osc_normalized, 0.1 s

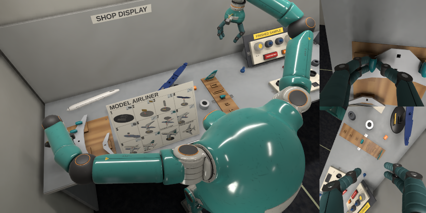R 460 -294 357, -1 0 -100, 90 43 -1, 52, tips 0 -35 146, 12 34 146, -12 34 146. L 444 611 47, -5 2 -100, 99 -14 -5, 11, tips 0 15 145, 12 -14 146, -12 -13 146. Base. Camera -129 414 930, 54 -27 -80, -49 -87 -3

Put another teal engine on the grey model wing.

[0.000, 0.000, 0.000, 0.000, 0.000, 0.000, 0.18, 0.000, 0.000, 0.000, 0.000, 0.000, 0.000, 0.000, 0.000, 0.000, 0.000, 0.000, 0.000, 0.000, 0.000, 0.000, 0.78, 0.000, 0.012, 0.001, 0.000, -0.011, 0.001, 0.000, -0.014, 0.001, 0.000, 0.000, 0.000]
